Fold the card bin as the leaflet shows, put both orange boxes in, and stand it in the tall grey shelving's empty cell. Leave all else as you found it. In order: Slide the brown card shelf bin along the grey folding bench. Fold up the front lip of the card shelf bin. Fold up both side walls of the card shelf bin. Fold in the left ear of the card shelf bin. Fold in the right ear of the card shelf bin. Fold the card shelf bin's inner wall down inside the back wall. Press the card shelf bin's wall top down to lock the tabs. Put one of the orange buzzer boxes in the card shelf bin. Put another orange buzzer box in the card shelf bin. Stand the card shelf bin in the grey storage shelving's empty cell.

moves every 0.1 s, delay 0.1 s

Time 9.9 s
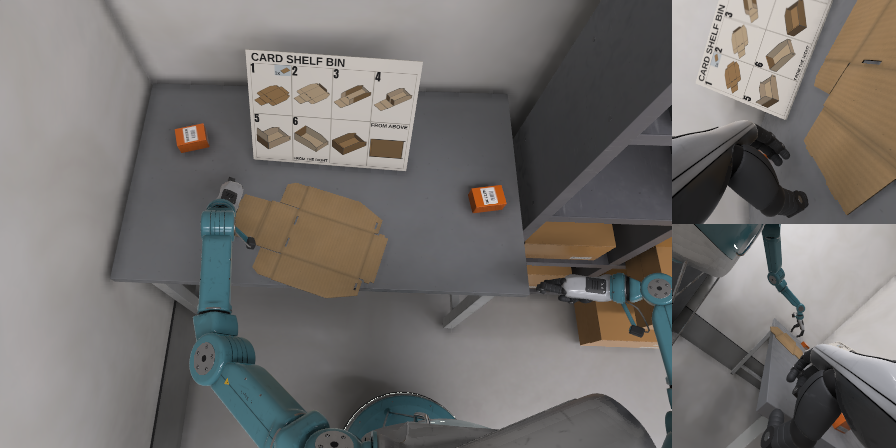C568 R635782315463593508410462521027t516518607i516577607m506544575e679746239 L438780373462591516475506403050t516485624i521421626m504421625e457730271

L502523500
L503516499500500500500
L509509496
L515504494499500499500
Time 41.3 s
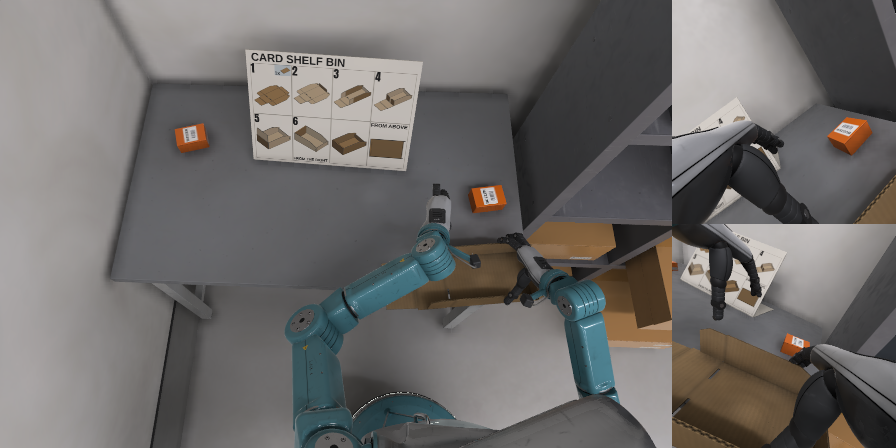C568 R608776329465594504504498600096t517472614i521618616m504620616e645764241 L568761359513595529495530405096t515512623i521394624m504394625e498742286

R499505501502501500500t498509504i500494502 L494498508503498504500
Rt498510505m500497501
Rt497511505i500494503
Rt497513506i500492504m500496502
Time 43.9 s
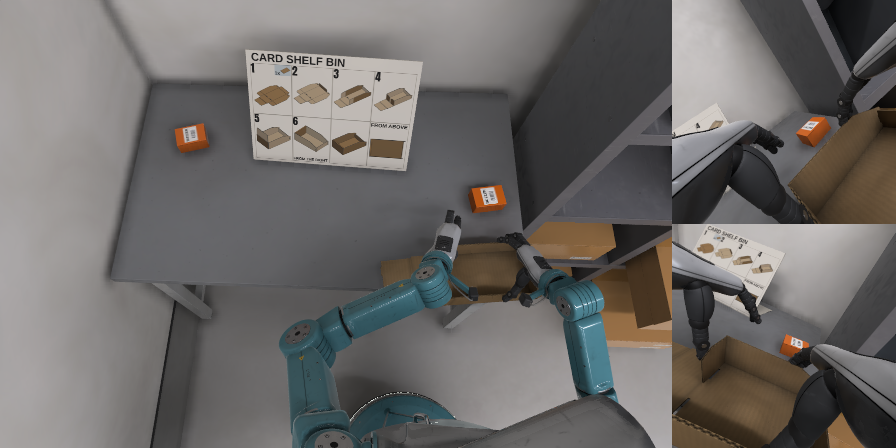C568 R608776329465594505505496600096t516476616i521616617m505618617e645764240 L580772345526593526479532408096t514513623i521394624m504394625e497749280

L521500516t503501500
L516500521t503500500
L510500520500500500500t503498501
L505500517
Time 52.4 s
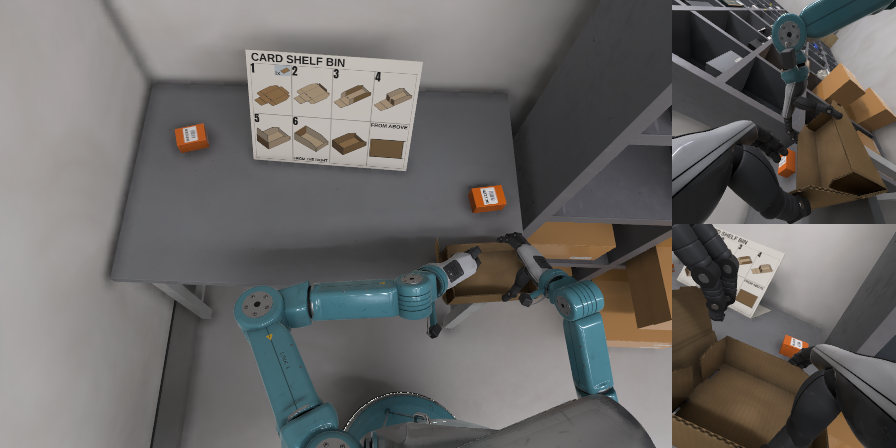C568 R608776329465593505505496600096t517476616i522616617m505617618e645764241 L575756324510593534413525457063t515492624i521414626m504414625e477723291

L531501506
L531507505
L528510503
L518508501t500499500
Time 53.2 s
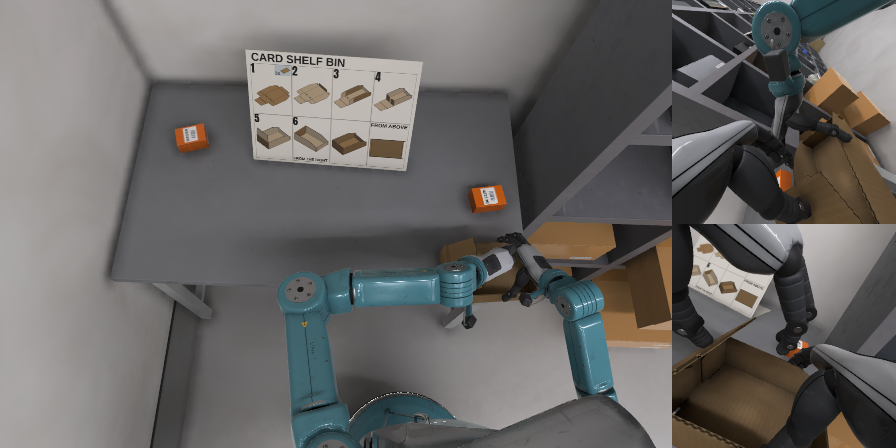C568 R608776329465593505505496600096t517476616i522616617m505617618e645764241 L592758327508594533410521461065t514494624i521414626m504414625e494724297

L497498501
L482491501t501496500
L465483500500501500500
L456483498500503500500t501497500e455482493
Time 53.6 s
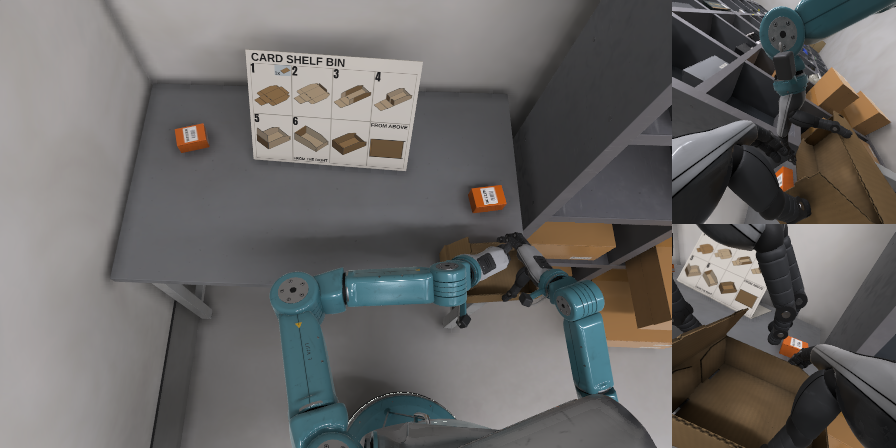C568 R608776329465593505505496600096t517476616i522616618m505617618e645764241 L587755327509594533410522462063t515492624i521414626m504414625e491723297

L453487496499504501500
L452491494499505501500t501500500
L451494493499505501500t500501500
L450498493499505501500t500502500
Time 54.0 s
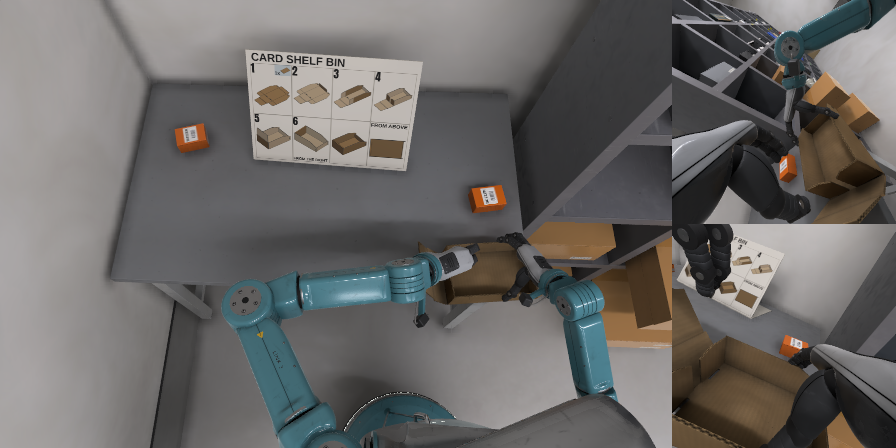C568 R608776329465593505505496600096t517476616i522616618m505617618e645764241 L567750325510594532408521467062t516491624i521414626m504414625e471716291

L451502494499504501500
L452507495
L453514496500501501500
L460522498
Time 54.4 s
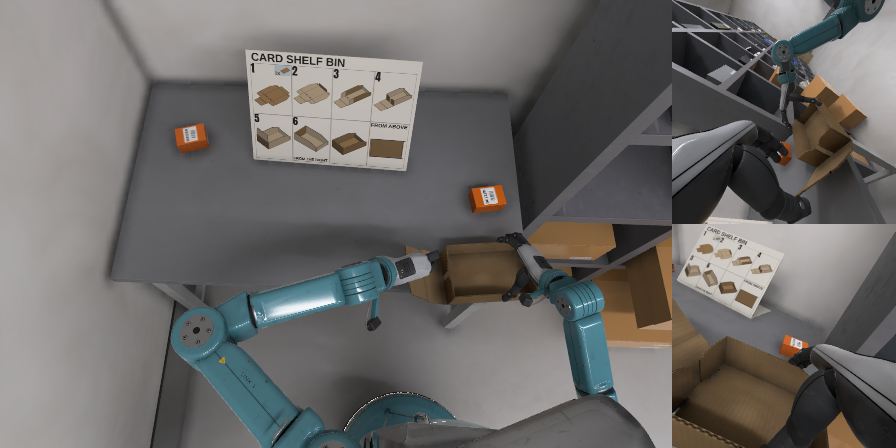C568 R608776329465593505505496600096t517476616i522616618m505617618e645764241 L547751322511594531406520472063t515492624i521414626m504414625e453711278

L470529499
L484536500499500500500
L497536500e503510499
L515519501
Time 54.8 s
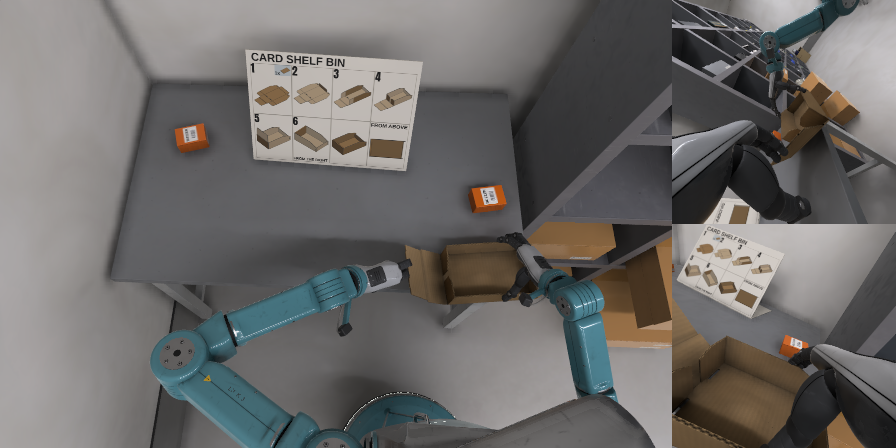C568 R608776329465593505505496600096t517476616i522616618m505617618e645764241 L536766321511595531406520472063t515492624i521414626m504414625e446712268

L528499502
L534488502
Rt496521506i499474506m501484503 L535486502
L536487503500501501500
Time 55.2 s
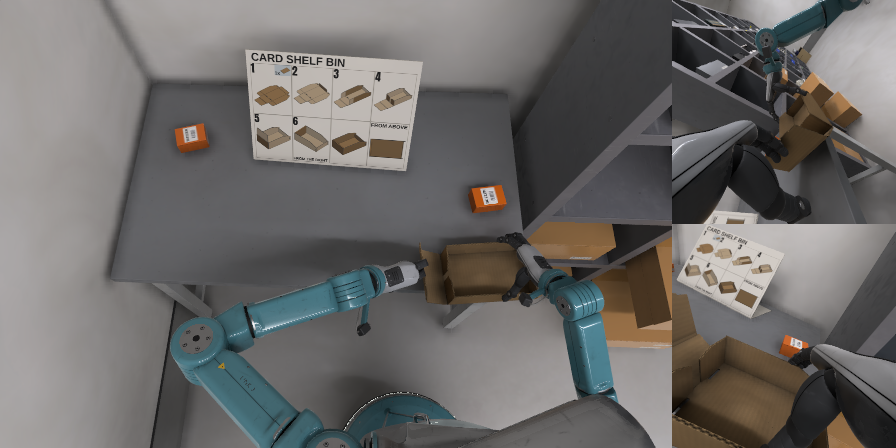C568 R608776329465593505505496600096t517476616i522616618m505617618e645764240 L549763322511594531406520472063t515492624i521415626m504414625e453716276

L536491503500502501500m501500501
L537495504500503500500
L538499504500504500500
L537504504500504500500e531505520
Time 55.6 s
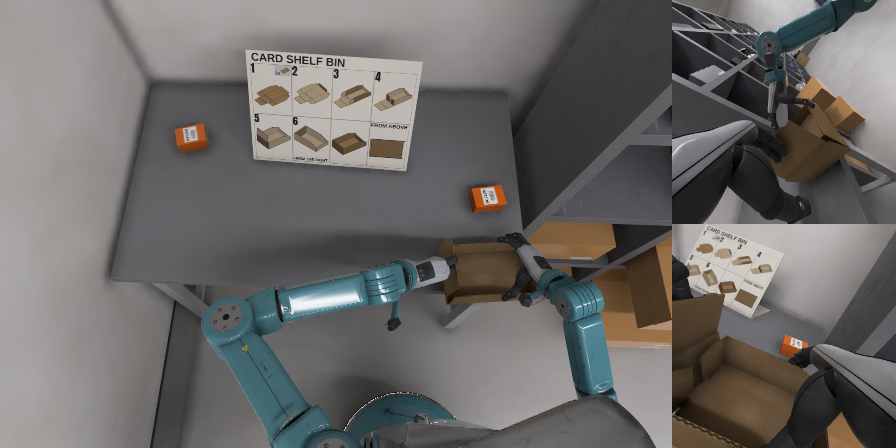C568 R608776329465593505505496600096t517477616i522616617m505618618e645764240 L563760323512594531405520475063t515492624i521414626m504414626e462719284

L535510504500504500500
L530518503500504500500
L526525502500503500500
L518525502500502500500i501496500
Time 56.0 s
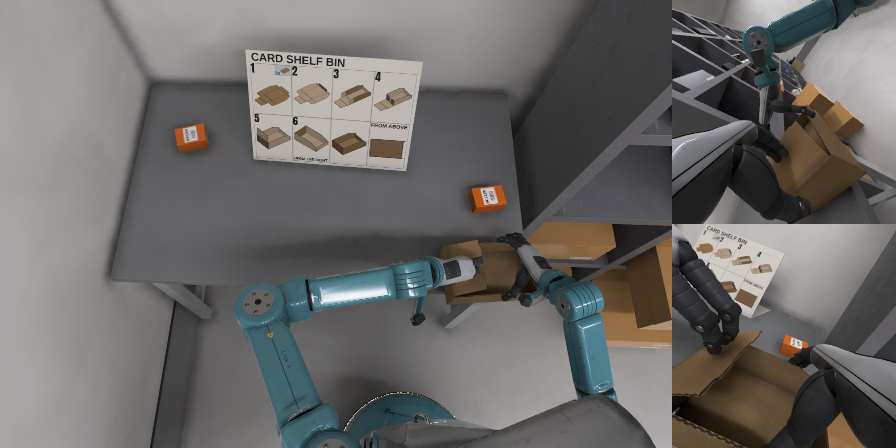C568 R608776329465594505505496600096t517477616i522616617m505618618e645764240 L577766324514595530404520481062t515492624i521417626m505414626e475722291

L510519502
L504511501
hold
hold
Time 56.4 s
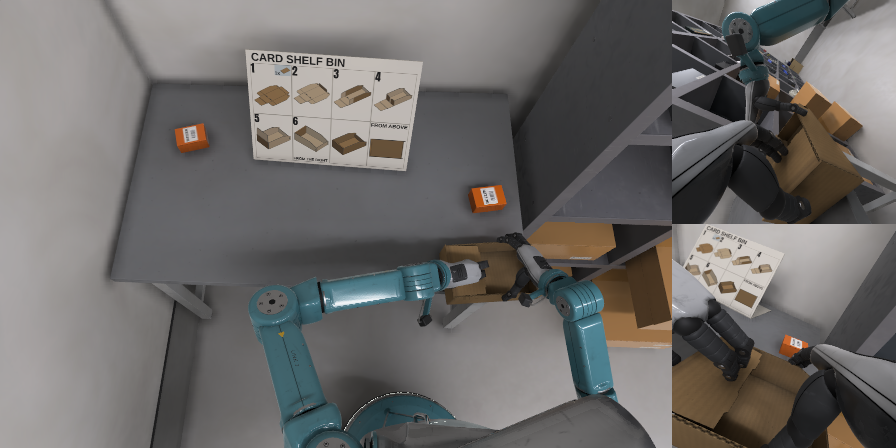C568 R608776329465593505505496600096t517477616i522616617m505618618e645764240 L581773325514595530404520482064t515492624i521413625m505414626e481727291

Ri499473507m500483504
L500502501499501500500t500497500i500502500m499503500
L499508505497505502500t500494500i500505500m499505500
L497513508494508503500m500505499
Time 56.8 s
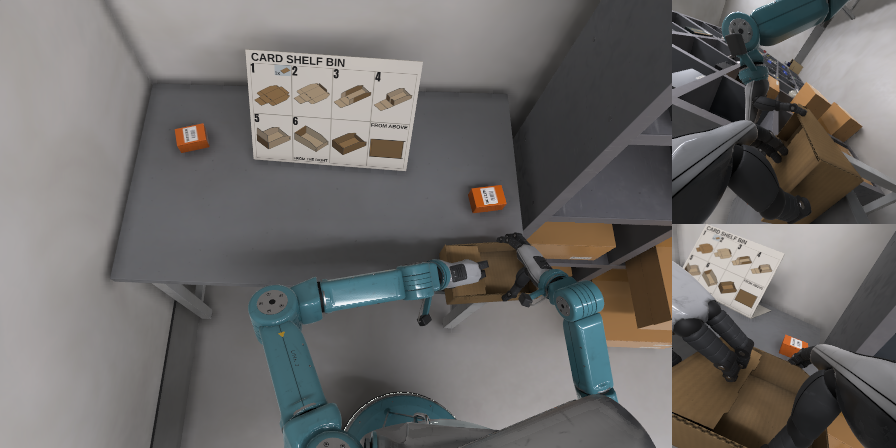C568 R608776329465593506505496600096t517477616i522616617m505618618e645764240 L581774325514595527403519485060t515490624i521414625m504417626e481726292

L497513508495505503500t500495500i500505500m500506499
L497511504498501504500t500496500i500505500m500505500
L497512501499499505500t500496500i499500500m500500501
L497511501500499505500t500496500m500499500
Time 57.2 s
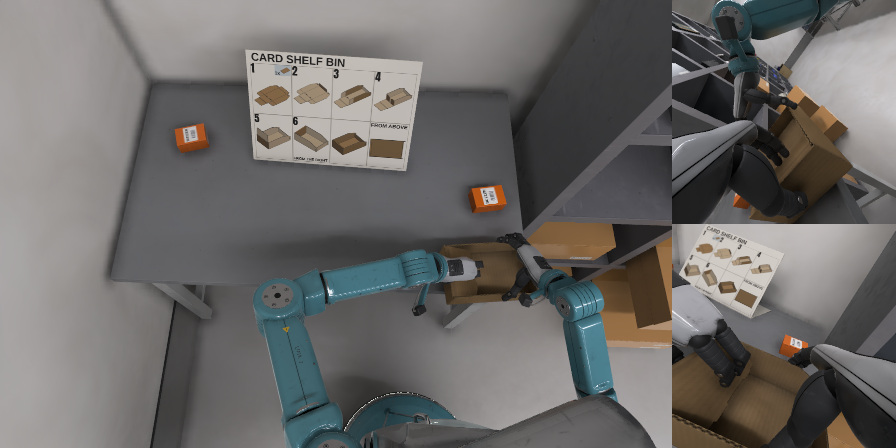C568 R608776329465593506505496600096t517477616i522616617m505618618e645764240 L579779327510597522402513488050t515484624i521419625m504421626e483724294

L498509501500499504500t500496500i500498500
L499508500499499503500t500496500
L499507500499499503500
L499506500t499497500
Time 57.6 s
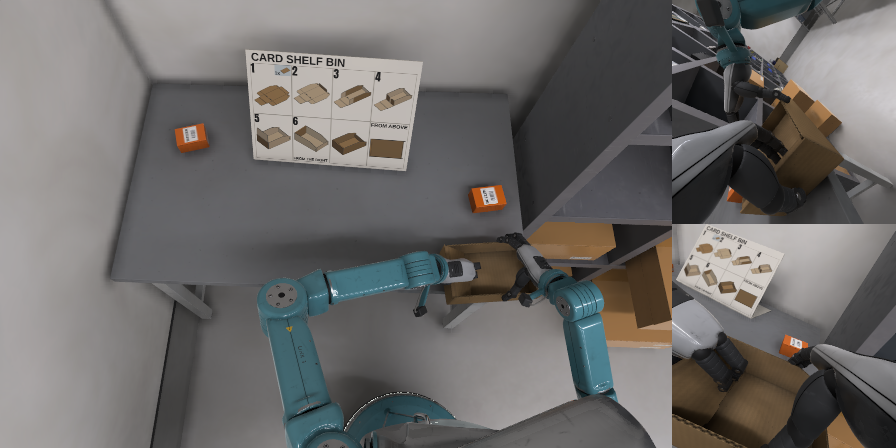C568 R608776329465593506505496600096t517477616i522616617m505618618e645764240 L579782327506597522401509487048t516481624i521416625m504419625e484724294

L499504501500500503500t499497500
L500504501t500497500
Lt500497500
Ri498472507m500482504 L500501500499499501500t500497500
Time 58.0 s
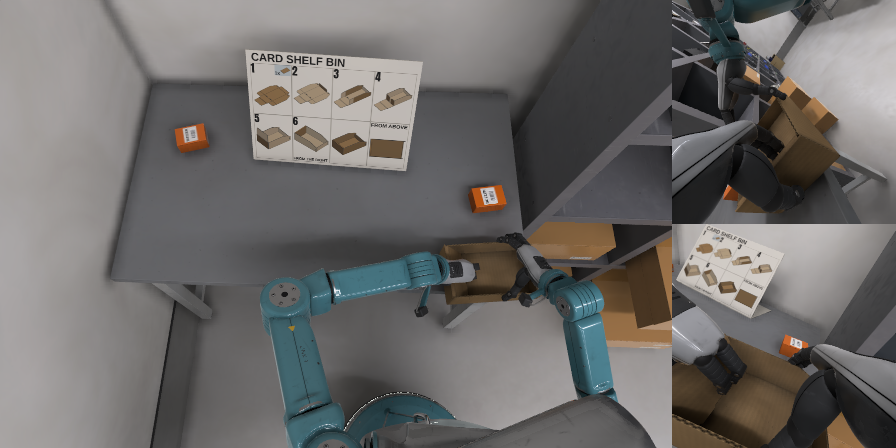C568 R608776329465593506505496600096t517477616i522616617m505618618e645764240 L578783327502598522401506486045t515477624i521416625m504419625e485724294

Lt500497500
L500501500500500500500t500497500
Lt500497500
L499501500t500497500
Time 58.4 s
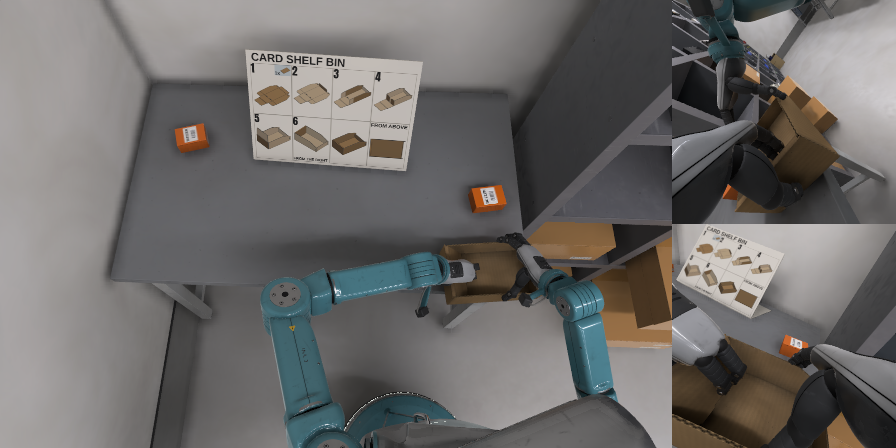C568 R608776329465593506505496600096t517477616i522616617m505618618e645764240 L578783327502598522401505486041t515474624i521416625m504419625e486724294

Lt500497500
Lt500496499i500505500m500503500
hold
Lt500495499i500506500m500504500
L499500501t501494498m500504499
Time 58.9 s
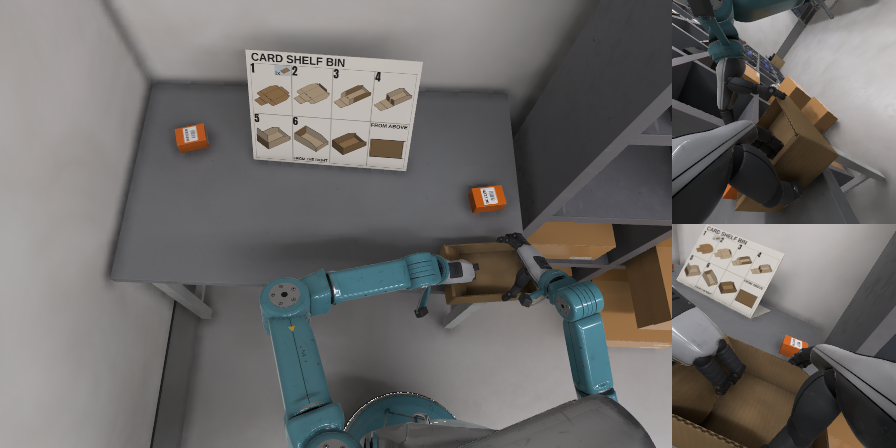C568 R608776329465593506505496600096t517477616i522616617m505618618e645764240 L578783327502598522401505486037t515472624i521419626m504420625e485724294

L498500501t501493498i500505499
L497500500t501492498i500506499m500504499
L498500500t501492498
L498499500t501492498i499505500m500504500
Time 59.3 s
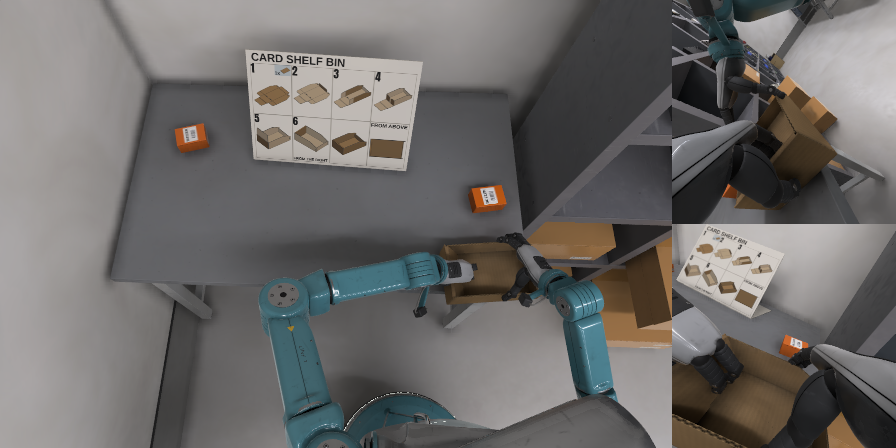C568 R608776329465593506505496600096t517477616i522616617m505618618e645764240 L577783327502598522401505486030t515468623i521422625m504422625e484724294

L498499501t501492498i499506500m500504500
L498500501t501491498i500507499m500505499
L497500501t500491498i500507499m500505499
L497500500t500490497i500507499m500505499
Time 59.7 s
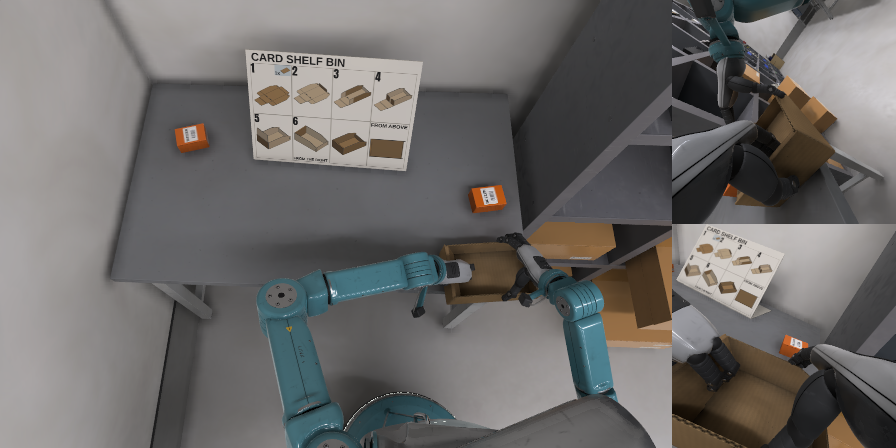C568 R608776329465593506505496600096t517477616i522616617m505618618e645764240 L576783327502598521401505486022t516464623i521426625m504426624e483724294

L498499500t500490497i500507499m500506499
L498499500t500490497i500509499m500507499
L497500501t500489496i500510498
L496500501t500488496i499511498m501508498
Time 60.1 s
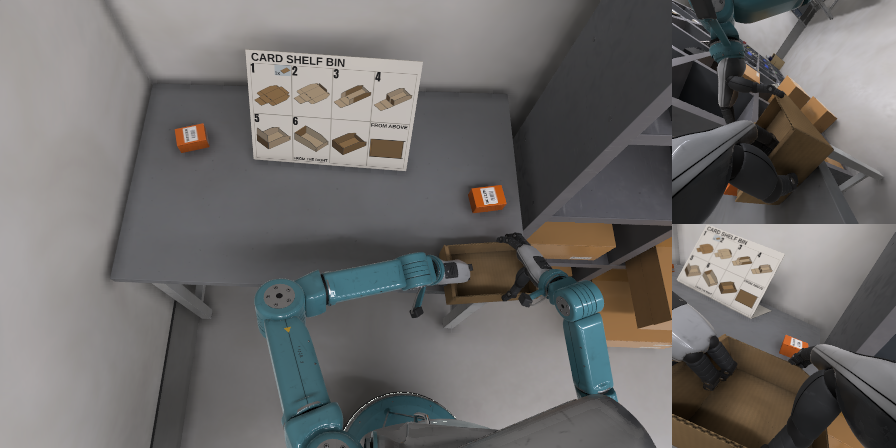C568 R608776329465593505505496600096t517477616i522616617m505618618e645764240 L575783327502598521401505486019t516461622i521427625m504427625e483724293

L496500501t500486495i499512497m501509498
Li499513497
Lt501485494i500514497m500510497
hold
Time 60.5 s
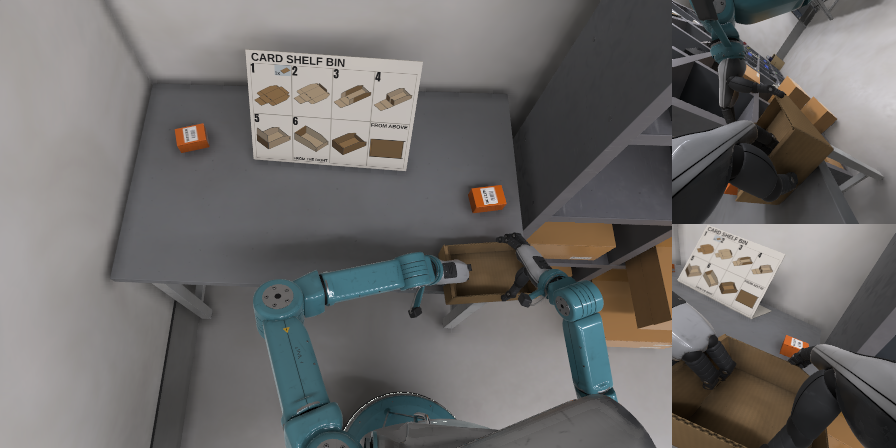C568 R608776329465593505505496600096t518477616i522616617m506618618e645764240 L575783327502598522401506486018t516460623i521427625m504427625e482724293

Lt501484493i500515496m500511497
Lt501483493i499515496
Lt501482492i499516496
Lt501480491i499517495m500512496
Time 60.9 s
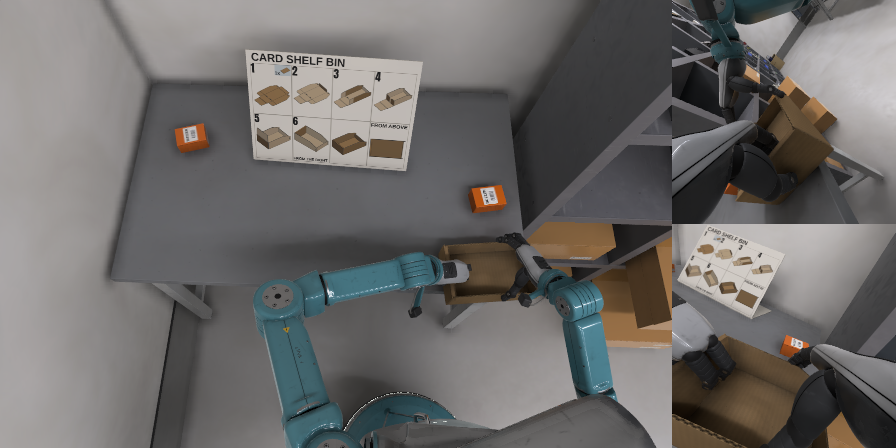C568 R608776329465593505505496600096t518477616i522616617m506618618e645764240 L575783327502598522401506486017t516460623i521428625m504428625e482724293

hold
Lt501479491i500515496m501510497
Lt501479490i500513496m501509497
Lt501481491i500511497m500508498
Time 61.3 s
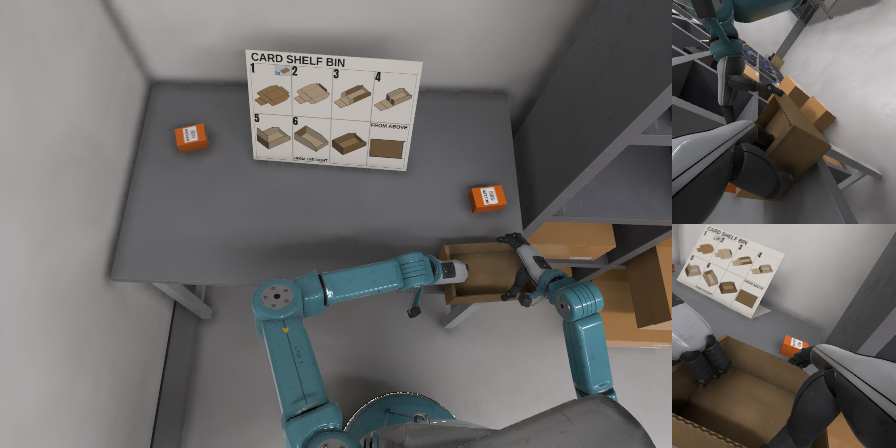C568 R608776329465593506505496600096t517477616i522616617m505618618e645764240 L574784327502598521401505486005t516455621i521436623m504435623e482724293

Lt501479490i499513496m500509497
Lt501478489i499514496
Lt502476488i499515495m500510497
L500499500t502475487i499516494m500511496
hold
Lt501481491i500512496m501508497
Rt496520507i499471507 Lt501494498i500504499m500502499
Lt500501500i500499500m500499500
Lt500501500i500499500m500499500
